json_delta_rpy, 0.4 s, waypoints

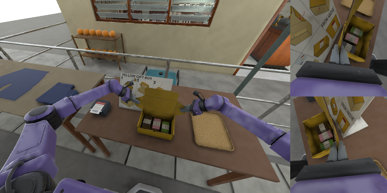R 607 -130 174, 22 67 -71, 95 -31 0, 6. L 612 180 174, 19 -68 -71, -96 -27 0, 6. Base. Camera 129 18 727, 69 15 -70, 22 -98 0

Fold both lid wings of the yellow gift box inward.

{"right": {"position": {"x": -13.6, "y": 8.2, "z": -1.0}, "rotation": {"roll": -0.1, "pitch": 0.4, "yaw": -20.7}, "grip": 0.00}, "left": {"position": {"x": -14.6, "y": -7.9, "z": 0.0}, "rotation": {"roll": 0.4, "pitch": -0.1, "yaw": 20.8}, "grip": 0.00}}
